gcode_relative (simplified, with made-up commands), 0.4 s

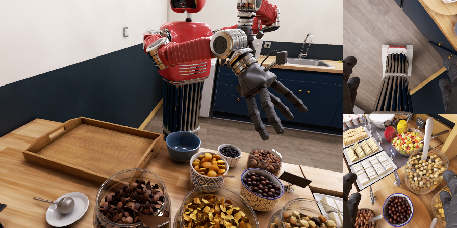R 858 -288 1210, 75 16 -64, 21 -98 0, 126, tips 18 -74 147, 18 74 147, -18 74 147, -18 -74 147. L 470 -32 1242, 0 0 -100, 0 -100 0, 126, tips 18 74 147, 18 -74 147, -18 -74 147, -18 74 147. Camera 1064 -721 1424, -76 45 -46, 50 87 3

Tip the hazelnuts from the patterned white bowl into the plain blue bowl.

T1 G91 G1 X0.7 Y0.2 Z-35.4 A0.0 B0.2 C-0.1 S126.1
T2 G91 G1 X1.2 Y-0.7 Z-34.7
